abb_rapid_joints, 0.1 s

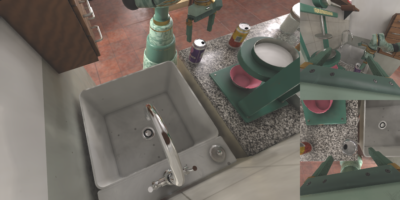R joints 47 8 -52 93 82 -132 -87, 470 -32 510, 21 4 -98, 19 -98 0, 110. L joints 43 68 -48 109 155 -32 107, 486 197 708, 46 -88 -11, -88 -45 -10, 110. Torso joints 495. Camera 905 -428 934, -44 14 -89, 38 93 -5
T_ROB_R: MoveAbsJ [47.3,8.3,-52.0,92.6,81.6,-131.8,-87.3], vmax, fine, tool0;
T_ROB_R: g_MoveTo 109.7;
T_ROB_L: MoveAbsJ [43.1,67.7,-48.3,109.5,155.2,-32.4,106.9], vmax, fine, tool0;
T_ROB_L: g_MoveTo 110.0;
Set_torso [494.7];

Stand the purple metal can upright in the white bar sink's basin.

T_ROB_R: MoveAbsJ [47.1,7.9,-52.0,90.5,81.5,-131.0,-88.0], vmax, fine, tool0;
